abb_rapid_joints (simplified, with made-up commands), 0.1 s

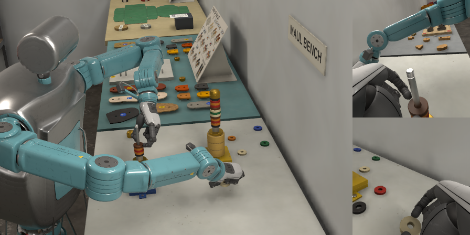R joints 95 14 -95 62 104 -35 18, 642 45 32, -23 44 -87, 87 49 2, 17, tips 18 25 107, 17 67 108, 6 45 63. L joints 111 54 -94 137 84 -42 58, 381 43 148, -30 -39 -87, -77 63 -2, 19, tips 17 -23 107, 18 -69 108, 7 -45 63. Torso joints 192. Base. Camera 844 -1277 902, -23 87 -43, 97 23 -5
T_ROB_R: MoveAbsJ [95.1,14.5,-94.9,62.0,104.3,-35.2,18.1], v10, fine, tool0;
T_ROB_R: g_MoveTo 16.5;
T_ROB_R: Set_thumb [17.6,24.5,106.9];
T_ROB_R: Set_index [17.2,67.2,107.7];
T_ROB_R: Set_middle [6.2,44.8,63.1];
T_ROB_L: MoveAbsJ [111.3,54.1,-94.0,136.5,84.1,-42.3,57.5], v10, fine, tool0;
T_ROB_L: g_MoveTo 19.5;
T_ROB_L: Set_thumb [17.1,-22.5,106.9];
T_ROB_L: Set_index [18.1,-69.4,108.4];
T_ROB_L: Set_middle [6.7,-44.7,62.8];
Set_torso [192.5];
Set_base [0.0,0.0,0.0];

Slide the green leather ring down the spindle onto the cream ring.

T_ROB_R: MoveAbsJ [99.1,19.3,-97.9,73.3,99.7,-33.7,28.3], v500, fine, tool0;
T_ROB_R: g_MoveTo 1.4;
T_ROB_R: Set_thumb [17.2,29.6,104.6];
T_ROB_R: Set_index [18.2,59.1,104.6];
T_ROB_R: Set_middle [6.2,44.4,63.5];
T_ROB_L: MoveAbsJ [110.7,60.0,-93.6,134.3,89.6,-42.6,49.3], v300, fine, tool0;
T_ROB_L: g_MoveTo 31.3;
T_ROB_L: Set_thumb [15.6,-14.4,108.5];
T_ROB_L: Set_index [16.2,-78.9,108.4];
T_ROB_L: Set_middle [6.7,-43.7,68.3];
